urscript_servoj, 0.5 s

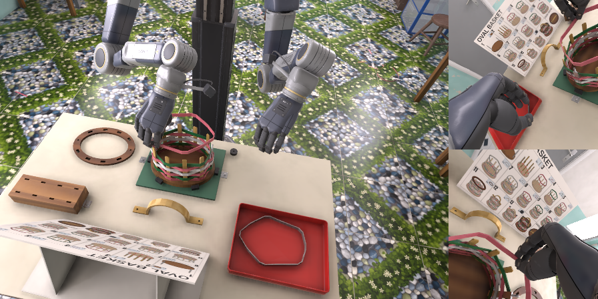R joints 10 33 -63 100 -11 -103 55, 470 -54 176, 3 -19 -98, 99 -16 6, 0, tips 15 39 124, 22 51 125, 5 52 125, -12 47 122, -28 48 110. L joints 25 18 -6 115 31 -104 -35, 435 237 218, 0 0 -100, -86 51 0, 18, tips 15 -31 124, 21 -63 125, 4 -63 125, -13 -64 122, -28 -65 110. Torso joints 660. Base. Camera 977 170 813, -63 -5 -77, -16 98 7
servoj([0.1822, 0.5772, -1.1066, 1.7463, -0.1911, -1.7932, 0.9518]) # right
rq_move(255) # right
set_thumb([0.015, 0.039, 0.124]) # right
set_index([0.022, 0.051, 0.125]) # right
set_middle([0.005, 0.052, 0.125]) # right
set_ring([-0.012, 0.047, 0.122]) # right
set_little([-0.028, 0.048, 0.110]) # right
servoj([0.4410, 0.3106, -0.0962, 2.0007, 0.5324, -1.8194, -0.6166]) # left
rq_move(208) # left
set_thumb([0.015, -0.031, 0.124]) # left
set_index([0.021, -0.063, 0.125]) # left
set_middle([0.004, -0.063, 0.125]) # left
set_ring([-0.013, -0.064, 0.122]) # left
set_little([-0.028, -0.065, 0.110]) # left
set_torso([0.660])
set_base([0.000, 0.000, 0.0000])

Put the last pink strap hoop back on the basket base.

servoj([0.1764, 0.5434, -1.1183, 1.7224, -0.2600, -1.7710, 1.0332]) # right
set_thumb([0.017, 0.054, 0.118]) # right
set_index([0.020, 0.043, 0.122]) # right
set_middle([0.005, 0.047, 0.123]) # right
rq_move(209) # left
set_thumb([0.015, -0.030, 0.124]) # left
set_base([0.000, 0.000, -0.0001])
